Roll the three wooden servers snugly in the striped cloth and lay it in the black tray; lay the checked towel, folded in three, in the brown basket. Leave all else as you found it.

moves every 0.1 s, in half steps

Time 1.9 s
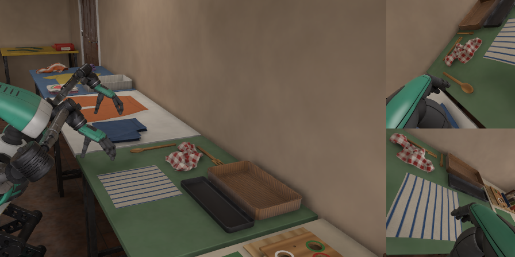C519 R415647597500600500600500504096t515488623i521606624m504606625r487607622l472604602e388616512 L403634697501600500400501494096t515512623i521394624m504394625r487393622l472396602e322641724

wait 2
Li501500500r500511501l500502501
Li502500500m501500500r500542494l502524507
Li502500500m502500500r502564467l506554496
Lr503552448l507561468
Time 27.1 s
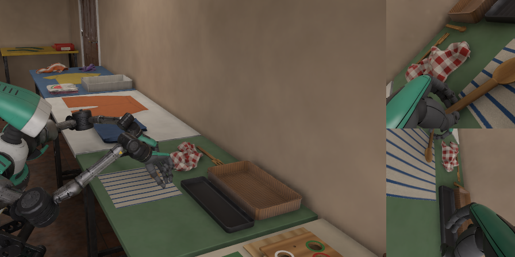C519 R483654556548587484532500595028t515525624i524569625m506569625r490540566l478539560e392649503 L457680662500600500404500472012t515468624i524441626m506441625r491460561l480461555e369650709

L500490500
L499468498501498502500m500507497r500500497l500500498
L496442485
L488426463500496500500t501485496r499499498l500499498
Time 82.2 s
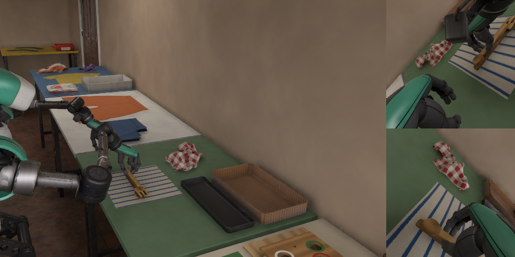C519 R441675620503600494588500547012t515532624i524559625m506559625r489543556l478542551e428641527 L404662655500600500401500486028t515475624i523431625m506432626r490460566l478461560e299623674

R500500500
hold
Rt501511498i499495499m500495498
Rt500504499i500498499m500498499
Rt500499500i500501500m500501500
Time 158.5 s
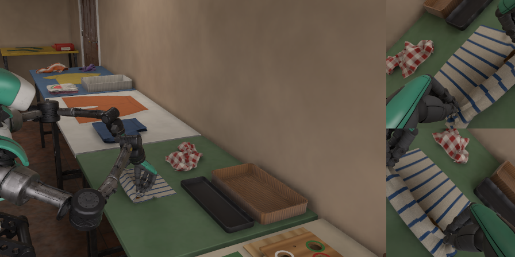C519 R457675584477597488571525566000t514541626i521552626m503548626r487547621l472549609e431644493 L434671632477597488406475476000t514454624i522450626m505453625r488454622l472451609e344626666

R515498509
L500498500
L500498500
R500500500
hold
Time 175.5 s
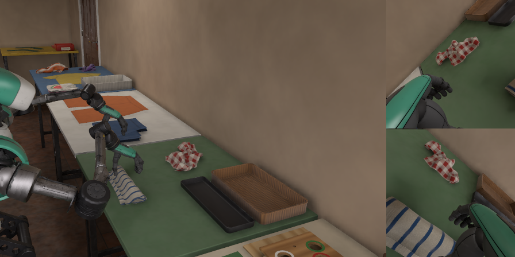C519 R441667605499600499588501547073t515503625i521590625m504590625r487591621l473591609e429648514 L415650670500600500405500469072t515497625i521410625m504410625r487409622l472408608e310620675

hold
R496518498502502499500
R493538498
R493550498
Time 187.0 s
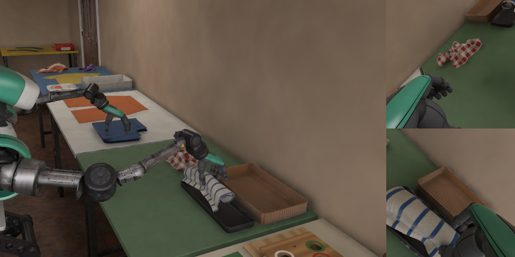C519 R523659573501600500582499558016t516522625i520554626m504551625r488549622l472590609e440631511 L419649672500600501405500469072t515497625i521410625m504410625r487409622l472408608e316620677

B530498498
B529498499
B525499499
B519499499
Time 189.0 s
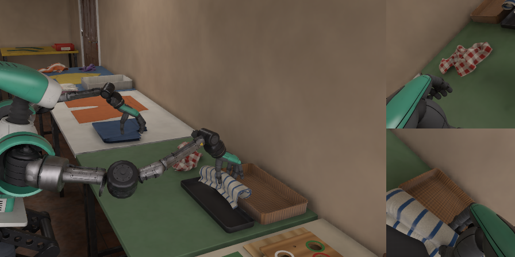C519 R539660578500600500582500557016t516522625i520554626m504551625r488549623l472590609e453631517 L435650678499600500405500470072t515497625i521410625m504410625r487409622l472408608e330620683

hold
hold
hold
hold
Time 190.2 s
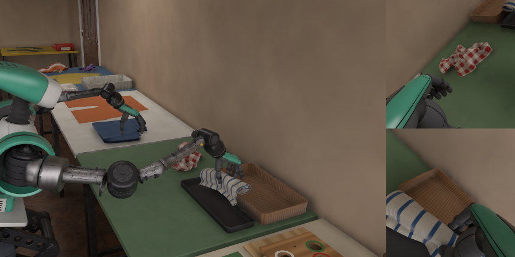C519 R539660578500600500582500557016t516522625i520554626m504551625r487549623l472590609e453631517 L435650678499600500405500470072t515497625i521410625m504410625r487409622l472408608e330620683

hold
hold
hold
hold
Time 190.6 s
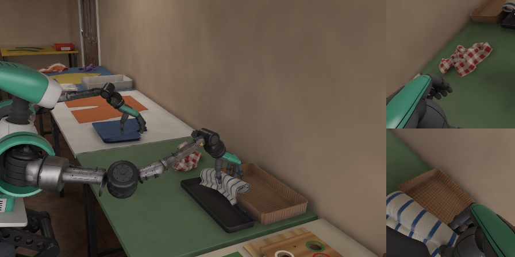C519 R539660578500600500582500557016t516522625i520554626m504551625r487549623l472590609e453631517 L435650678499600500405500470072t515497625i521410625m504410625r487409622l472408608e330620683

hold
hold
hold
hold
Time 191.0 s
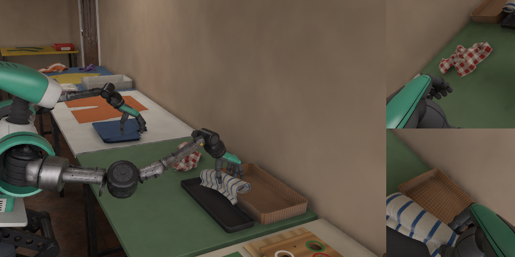C519 R539660579500600500582500557016t516522625i520554626m504551625r488549623l472590609e453631517 L435650678499600500405500470072t515497625i521410625m504410625r487409622l472408608e330620683

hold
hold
R497522500
R493544498500498500500
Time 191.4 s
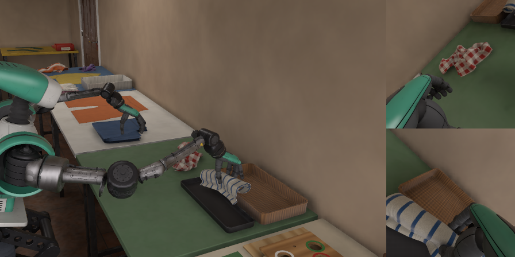C519 R539661579500600500582500557016t516522625i520554626m504551625r488549623l472590609e453632517 L435650678499600500405500470072t515497625i521410625m504410625r487409622l472408608e330620683

R488552495
R482544491
R474538488
R469532484
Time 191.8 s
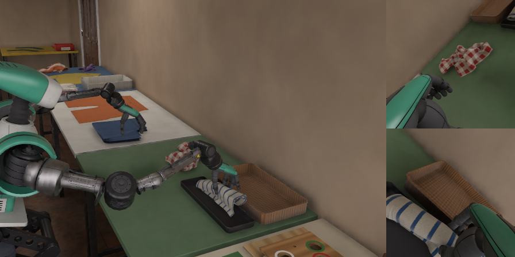C519 R535672577501600500582500558016t516522625i520554626m504551625r488549623l472590609e451639511 L435650678499600500405500470072t515497625i521410625m504410625r487409622l472408608e330620683

R469528484
R472528484
R481528490
R491526495
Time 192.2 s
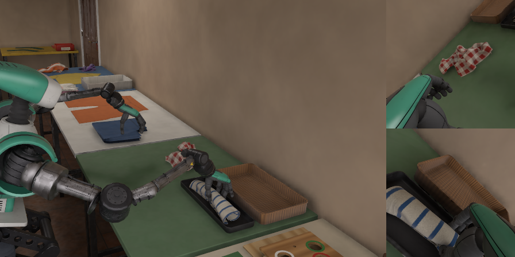C519 R530678574501600500582499558016t516522625i520554626m504552625r488549623l472590609e449644504 L435650678499600500405500470072t515497625i521410625m504410625r487409622l472408608e330620683

R496516498
R499506498
hold
hold
R499504498m501497499
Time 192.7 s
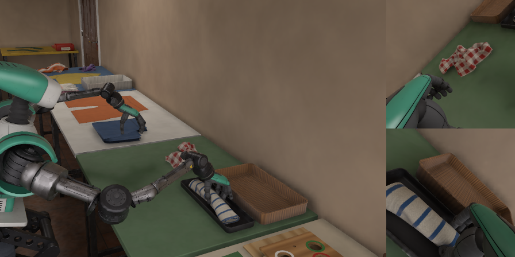C519 R529679574501600500582499558016t516522625i520554626m504552625r488549622l472590609e449645503 L435650678499600500405500470072t515497625i521410625m504410625r487409622l472408608e330620683

R496504495t499514497i500496498m500502500r500503499l500495501
R493504495t499507499i501510501m500511501r500509500l500488502
Rt499503500i500509499m500513500r500518500l500483500
R495502497t499500500i500511499m500512500r500514500l501488499
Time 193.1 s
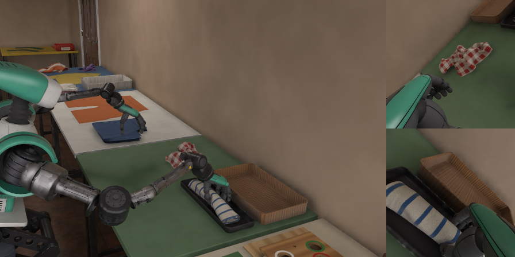C519 R529680573500600500582500558020t516526624i521561627m504561626r487558622l472578611e449646502 L435650678499600500405500470072t515497625i521410625m504410625r487409622l472408608e330620683

R495500497i500510498m500509500r500508499l500494499
R495498497i500506500r500506499
R496494495l500499500
R497480497
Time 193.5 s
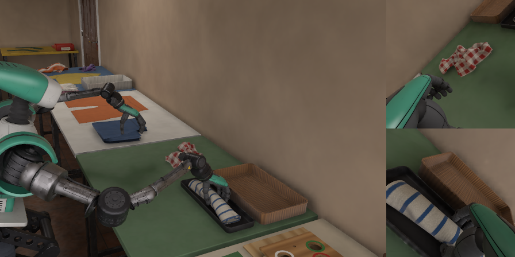C519 R528680573500600500582500558030t515525624i521570626m504569626r487569621l472572610e448646501 L435650678499600500405500470072t515497625i521410625m504410625r487409622l472408608e330620683

R499464498
R500450500
R500444500
R498430504500498500500
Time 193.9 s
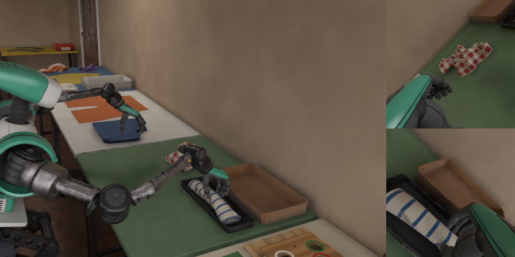C519 R528671573501600500582500558030t515525624i521569626m504570626r487570621l472572609e449643501 L435650678499600500405500470072t515497625i521410625m504410625r487409622l472408608e330620683

R493420511499494498500e512464508
R487432529498484491500
R480456545497474487500
R475480557499468486500
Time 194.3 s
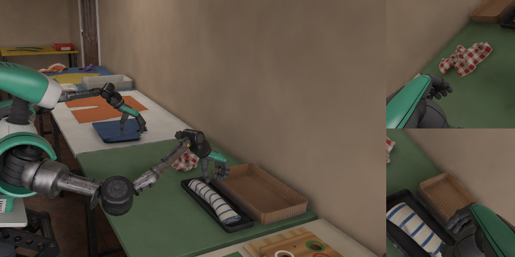C519 R525658578506600499575496566030t515525624i521569626m504570626r487570621l472572609e451638504 L435650678499600500405500470072t515497625i521410625m504410625r487409622l472408608e330620684

R473492561497466484500
R471502560497466484500
R473502558497468484500
R473502558497468484500
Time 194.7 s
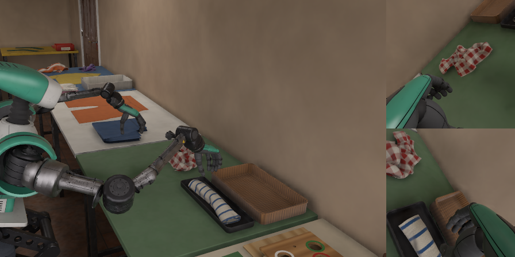C519 R520657591517599499556491582030t515525624i521569626m504570626r487570621l472572609e451639508 L435650678499600500405500470072t515497625i521410625m504410625r487409622l472408608e330620684

R474502560497466484500
R473504558499466486500
R475504557499466486500
R475504557497468484500
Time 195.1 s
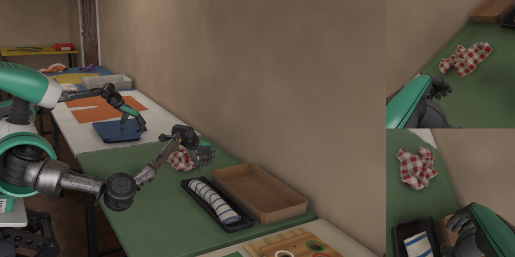C519 R516658603527596503533488594030t515525624i521569626m504570626r487570621l472572609e451640514 L435650678499600500405500470072t515497625i521410625m504410625r487409622l472408608e330620684

R473502558497468484500
R473502558497466484500
R475502557497466484500
R475504557499466486500e497492534
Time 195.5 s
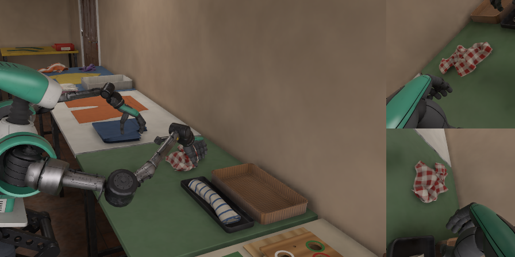C519 R511659616537593508508488599030t515525624i521569626m504570626r487570621l472572609e451640521 L435650678499600500405500470072t515497625i521410625m504410625r487409622l472408608e330620683

R475504557499468486500
R475502557497468484500
R475504557497466484500
R475502557497466484500
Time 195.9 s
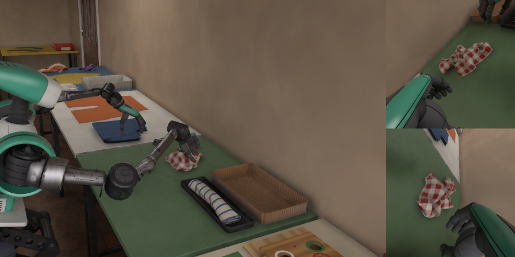C519 R506659628544588516483491598030t515525624i521569626m504570626r487570621l472572609e449639529 L435650678499600500405500470072t515497625i521410625m504410625r487409622l472408608e330620683

R476504556497468484500
R478502549499472486500
R482500541498476488500
R489500522499486493500
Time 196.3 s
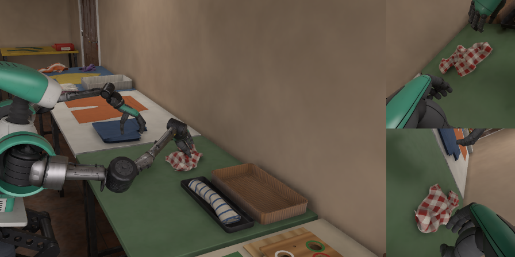C519 R502660639548584524463495593030t515525624i521569626m504570626r487570621l472572609e447637538 L435650678499600500405500470072t515497625i521410625m504410625r487409622l472408608e330620683

R495500507
hold
hold
hold
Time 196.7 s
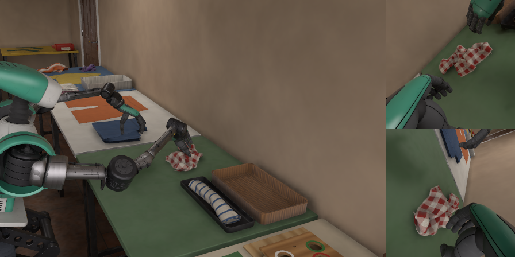C519 R501660640549584525461496592030t515525624i521569626m504570626r487570621l472572609e447637539 L435650678499600500405500470072t515497625i521410625m504410625r487409622l472408608e330620683

B498506500
B495517500
R497498503 B492529500
B490539501
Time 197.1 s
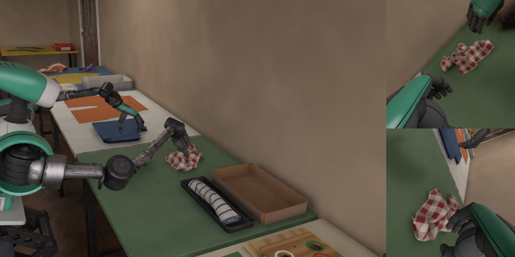C519 R498660644548584525461495592030t515525624i521569626m504570626r487570621l472572609e442637543 L431650682499600501405499470072t515497625i521410625m504410625r487409622l472408608e326620688

B488545501
R498500501500500500500 B487547500
R500500500 B488545500
B489540500
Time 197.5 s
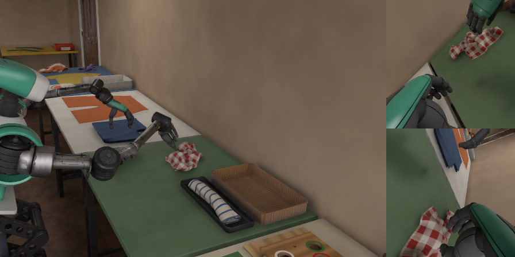C519 R483660660549584525460496592030t515525624i521569626m504570626r487570621l472572609e429637558 L417650698500600500405500470072t515497625i521410625m504410625r487409622l472408608e312620703

R502498499 B491532500
B494522500
hold
hold
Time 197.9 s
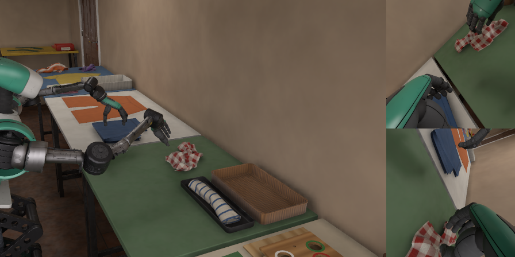C519 R476660668549584525460496592030t515525624i521569626m504570626r487570621l472572609e422637566 L409650706500600500405500470072t515497625i521410625m504410625r487409622l472408608e305620710

hold
hold
hold
hold
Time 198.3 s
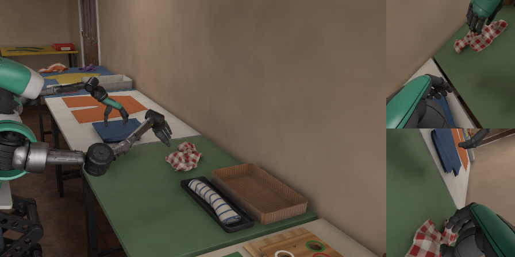C519 R477660667549584525460495592030t515525624i521569626m504570626r487570621l472572609e422637565 L410650704499600500405500470072t515497625i521410625m504410625r487409622l472408608e305620710

hold
hold
hold
hold
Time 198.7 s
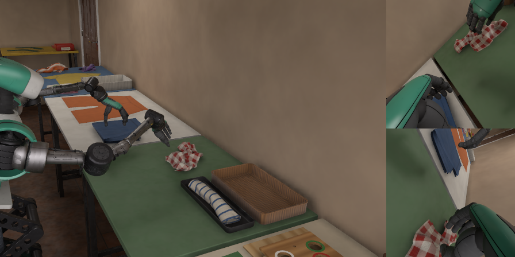C519 R477660667548584525460495592030t515525624i521569626m504570626r487570621l472572609e422637565 L410650705499600500405500470072t515497625i521410625m504410625r487409622l472408608e305620710

hold
R503520500t500495500i500505500m500504500r500504500l500505500
R507540502t500494500i500506500m500506500r500506500l500506500
R507554502
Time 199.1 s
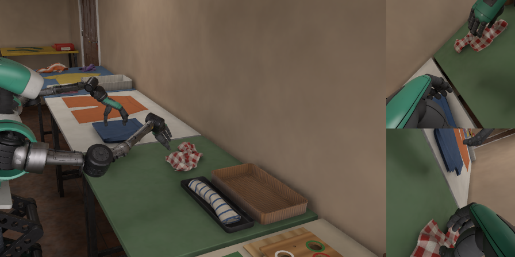C519 R478665667548584525460495592039t515520624i521574626m504574626r487574621l472576609e422638566 L410650705499600500405500470072t515497625i521410625m504410625r487409622l472408608e305620710

R507552502
R503552500
R500546500
R498540501
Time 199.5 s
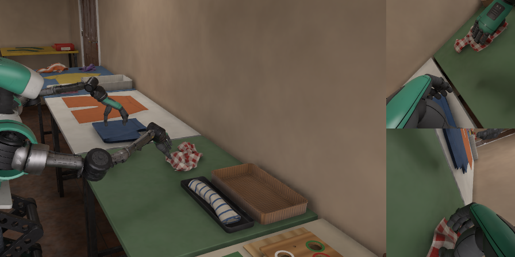C519 R478675667548584525460495592042t515519624i521575626m504575626r487576621l472577609e420643566 L410650705499600500405500470072t515497625i521410625m504410625r487409622l472408608e305620710

R500532500
R500520500
hold
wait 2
Rt500507500i500493500m500494500r500495500l500496500
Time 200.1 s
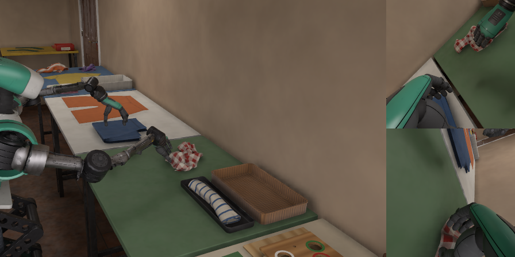C519 R478680667549584525460495592042t515519624i521575626m504575626r487576621l472577609e419645567 L410650705499600500405500470072t515497625i521410625m504410625r487409622l472408608e305620710

hold
Ri500493500m500494500r500495500l500496500
Rt500505500i500493500m500494500r500495500l500496500
Rt500504500i500493500m500494500r500495500l500495500
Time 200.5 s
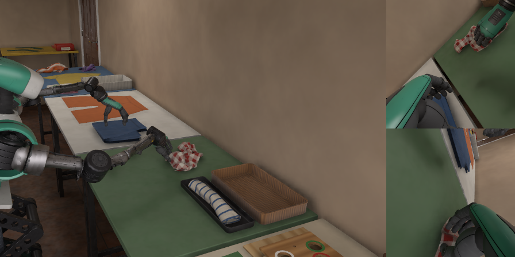C519 R478680667549584525460496592028t515525624i521568626m504569626r487571621l472573609e419644567 L410650705499600500405500470072t515497625i521410625m504410625r487409622l472408608e305620710

Rt500504500i500493500m500494500r500495500l500495500
Rt500504500i500493500m500494500r500495500l500495500
Rt500504500i500493500m500494500r500495500l500494500
Rt500504500i500493500m500494500r500495500l500494500
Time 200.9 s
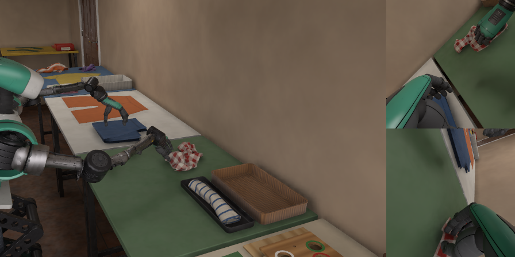C519 R478680667549584525460496592014t515531625i521558626m504561626r487563621l472566609e419644567 L410650705499600500405500470072t515497625i521410625m504410625r487409622l472408608e305620710

Rt500505500i500492499m500494499r500495500l500494500
Rt499505500i500492499m500494500r500495500l501494500
Rt500506500i500492499m500494500r500495500l501494500
Rt500506500m500495500r500495500l500494500
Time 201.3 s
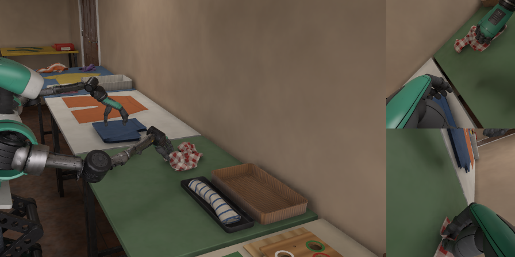C519 R478680667549584525460496592002t515535625i521551626m504553626r487557622l473558610e419644567 L410650705499600500405500470072t515497625i521410625m504410625r487409622l472408608e305620710

Rt500507499m500494499r500495500l500494500
Rt500508498i500496499m500498499r500493500l500493500
Rt502518494i499490496m501495498r500493500
Rt503527489i498485493m501493496
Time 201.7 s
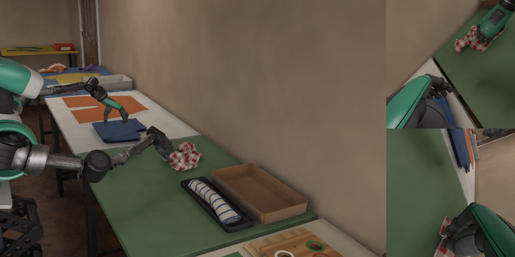C519 R478680667549584525460496592000t515536625i522550626m504550626r487550622l472550610e419644567 L410650705499600500405500470072t515497625i521410625m504410625r487409622l472408608e305620710

Rt503530487i497483492m501492496
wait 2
Rt503527488
hold
Ll500501500
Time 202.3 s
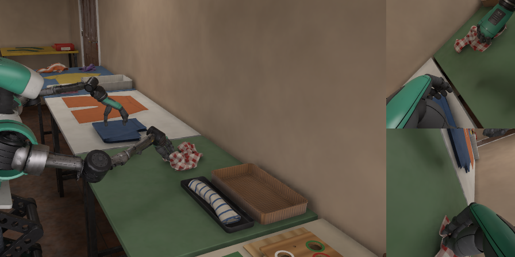C519 R478680667549584525460496592000t515539625i524550626m504549625r487547622l472549610e419644567 L410650705499600500405500470072t515497625i521410625m504410625r487409622l472408608e305620710

R491486492501498502500 Lt500496500i500505500m500505500r500505500l500505501
R478466482504496505500
R463444471505494506500 Lt500496500i500505500m500505500r500505500l500506501
R450428461506490508500 Lt500496500i500505500m500505500r500505500l500504500
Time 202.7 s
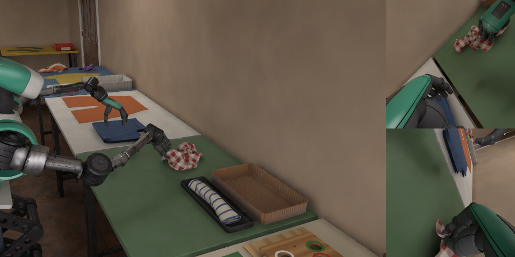C519 R474673664546584528458493591000t515539625i524550626m504549625r487547622l472549610e421646561 L410650705499600500405500470064t515493625i521415625m504414625r487414622l472413609e305620710

R443416459508490509500e519498438 Lt500496500
R442414457509490511500e515492443 Lt500496500i500503500m500503500
R442416457509488511500 L502498496494502499500t499500500i500501500m500501500
R440416456508488509500 L507498489484504500500t500495500i500504500m500502500
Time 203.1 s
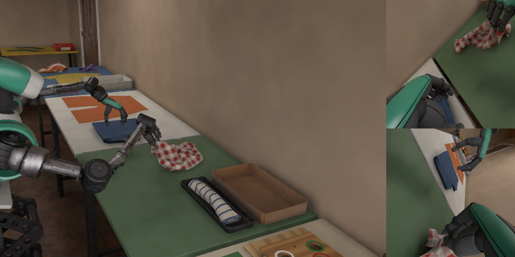C519 R462656656538585537452484586000t515539625i524550626m504550625r487547622l472549610e424645548 L410650704500600499405499470056t515489625i521418625m504418625r488418622l472416609e305620710

R438420453506490511500 L510502484474506500500t500498500i500501500m500501500
R435422452507490512500 L513502481469508500500t500496500i500502500m500501500
R434426451509488511500 L513500479467508498500t500501500i500498500m500499500
R431428451508488509500 L513498479465508498500t500501500
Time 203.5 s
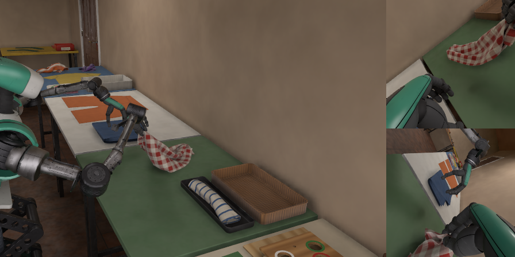C519 R448640647530585544447476581000t515539625i524550626m504550625r487547622l472549610e425645540 L413650700499598479403494476052t515487625i521420625m504419625r487418622l472416609e307621710

R430430449508490509500 L515500477465508498500
R428432448508490509500 L515502477465508498500
R428434448506490511500e501490463 L513502479465508498500
R428432448506490511500e502486467 L513502479465508498500
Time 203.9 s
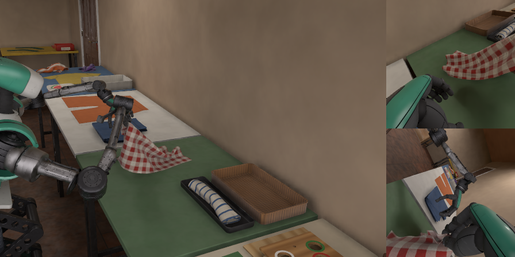C519 R435628638523584550444470577000t515539625i524550626m504550625r487547622l472549610e425643532 L416650695498591458402490483054t515488625i521419625m504418625r487418622l472416609e311624709

R433426454508490509500e502484477 L515502477466508500500
R442420457508490509500e505480491 L515504477466508500500
R455414467508490509500e509470505 L515502477466508500500
R469410479506492508500 L515504477465508498500
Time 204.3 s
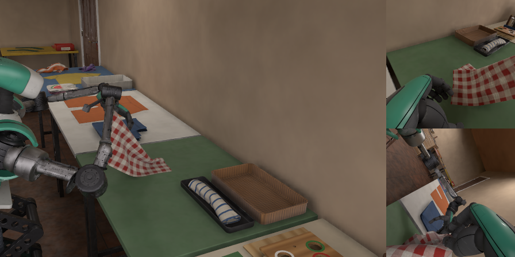C519 R420610628513582556441461570000t515539625i524550626m504550625r487547622l472549610e426639529 L419650689495575434401487493054t515488625i521419625m504418625r487418622l472416609e315628709

R483408488502494506500 L515502477465508498500
R492406494503494503500 L515504477465508498500
R496406498504494505500 L515504477466508500500
R500406500504496505500 L515504477466508500500
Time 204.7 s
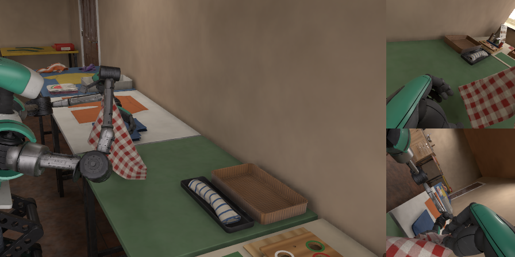C519 R418591627508581559439457567000t515539625i524550626m504550625r487547622l472549610e429628536 L422650683491557418401488502054t515488625i521419625m504418625r487418622l472416609e321633707

R500406500503496503500 L515504474466508500500e530522489
R500406500503498503500 L515506474465508498500e530522486
R499406498503498503500 L515504474465508498500e533526483
R499406498504496502500 L515504474466508500500e535534479
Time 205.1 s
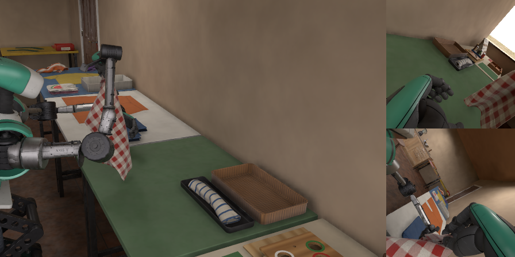C519 R418571627504580560439454565000t515539625i524550626m504550625r487547622l472549610e429614543 L425650678486534407401491511054t515488625i521419625m504418625r487418622l472416609e327638704

R500408500504496502500 L515506474466510500500e537542475
R501406502504496502500 L515506474465508498500e537546470
R500406500503496503500 L515506474465508498500e536546465
R499408498503498503500 L514502473466508500500e536544462
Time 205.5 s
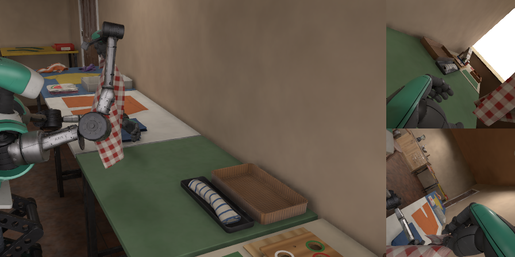C519 R418551627500578562437452561000t515539625i524550626m504550625r487547622l472549610e425598550 L428651672480511403402496519054t515488625i521419625m504418625r487418622l472416609e335647698

R499422498503498503500 L512506474469508500500e535540461
R500438500504498502500 L513504479473506499500e530534465
R498462501 L509502485482504500500e521522475
R500484500
